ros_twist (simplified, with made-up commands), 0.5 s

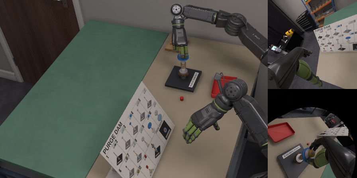R 395 -561 192, 0 0 -100, 17 99 0, 29, tips 14 25 124, 24 71 126, 6 66 124, -10 43 56, -22 42 51. L 526 76 364, 0 0 -100, -100 0 0, 96, tips 15 12 123, 21 -106 124, 4 -106 125, -13 -107 122, -28 -104 102. Base. Camera 838 887 1459, -8 -71 -70, -97 21 -10

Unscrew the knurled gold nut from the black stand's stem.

right_twist: {linear: {x: -0.002, y: -0.001, z: 0.000}, angular: {x: 0.00, y: 0.03, z: -2.06}}
right_gripper: {position: 0.030}
right_thumb: {thumb_x: 0.000, thumb_y: 0.000, thumb_z: 0.000}
right_index: {index_x: 0.000, index_y: 0.000, index_z: 0.000}
right_middle: {middle_x: 0.000, middle_y: 0.000, middle_z: 0.000}
right_ring: {ring_x: 0.000, ring_y: 0.000, ring_z: 0.000}
right_little: {little_x: 0.000, little_y: 0.000, little_z: 0.000}
left_twist: {linear: {x: 0.000, y: 0.000, z: 0.000}, angular: {x: 0.00, y: 0.00, z: 0.00}}
left_gripper: {position: 0.096}
left_thumb: {thumb_x: 0.000, thumb_y: 0.000, thumb_z: 0.000}
left_index: {index_x: 0.000, index_y: 0.000, index_z: 0.000}
left_middle: {middle_x: 0.000, middle_y: 0.000, middle_z: 0.000}
left_ring: {ring_x: 0.000, ring_y: 0.000, ring_z: 0.000}
left_little: {little_x: 0.000, little_y: 0.000, little_z: 0.000}
cmd_vel: {linear: {x: 0.000, y: 0.000}, angular: {z: 0.000}}
